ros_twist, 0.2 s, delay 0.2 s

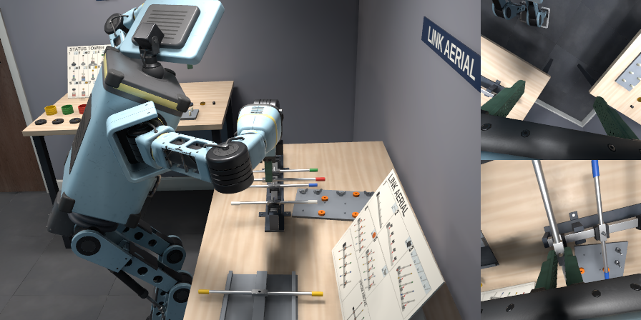R 403 -287 930, 0 0 -100, 35 94 0, 13. L 290 356 1136, 0 0 -100, 0 100 0, 110. Base. Camera 37 -1468 1628, 21 86 -46, 96 -27 -7

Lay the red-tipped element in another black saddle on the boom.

right_twist: {linear: {x: 0.106, y: 0.254, z: 0.049}, angular: {x: 0.00, y: 0.00, z: 0.00}}
right_gripper: {position: 0.000}
left_twist: {linear: {x: 0.000, y: 0.000, z: 0.000}, angular: {x: 0.00, y: 0.00, z: 0.00}}
left_gripper: {position: 0.110}
cmd_vel: {linear: {x: 0.000, y: 0.000}, angular: {z: 0.00}}
